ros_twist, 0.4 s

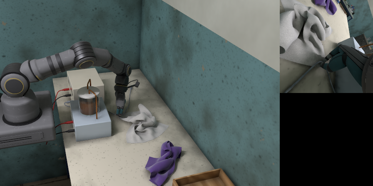R 484 94 14, -5 15 -99, -36 -93 -12, 0, tips 14 32 103, 14 45 104, 5 37 61. Base. Camera 178 -1083 836, 28 82 -50, 95 -30 4

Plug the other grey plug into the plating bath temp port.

twist: {linear: {x: -0.001, y: -0.002, z: -0.002}, angular: {x: 0.02, y: 0.00, z: -0.02}}
gripper: {position: 0.000}
thumb: {thumb_x: 0.001, thumb_y: 0.022, thumb_z: -0.010}
index: {index_x: 0.003, index_y: -0.019, index_z: -0.013}
middle: {middle_x: 0.000, middle_y: 0.000, middle_z: -0.010}
cmd_vel: {linear: {x: 0.000, y: 0.000}, angular: {z: 0.000}}
